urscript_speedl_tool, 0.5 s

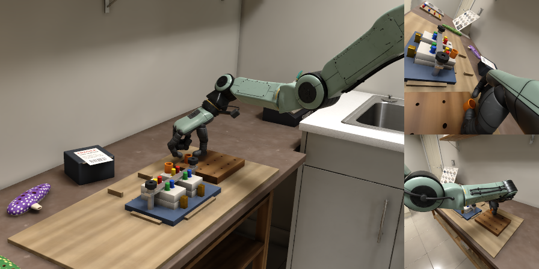R -19 625 1543, -6 100 -2, -94 -7 -34, 19, tips 22 30 129, 23 82 130, 8 53 89, -13 49 80. Base. Camera 1477, 2 33 94, 100 -5 0

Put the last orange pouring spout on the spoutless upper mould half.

speedl(in_tool([-0.001, -0.001, 0.009, -0.01, 0.00, 0.00]), a=5)
rq_move(234)
set_thumb([0.000, 0.007, 0.000])
set_index([0.001, -0.018, 0.000])
set_middle([0.000, 0.000, 0.000])
set_ring([0.000, 0.000, 0.000])
set_base([0.000, 0.000, 0.000])
